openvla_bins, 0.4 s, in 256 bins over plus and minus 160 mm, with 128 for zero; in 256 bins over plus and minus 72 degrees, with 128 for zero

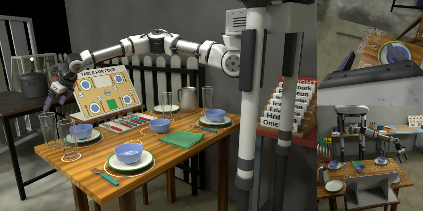R -458 -3 1089, -53 76 38, 27 -27 92, 93. Base. Camera 1216, -5 -96 -27

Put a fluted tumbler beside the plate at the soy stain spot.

117 135 139 129 125 135 216 128 128 128
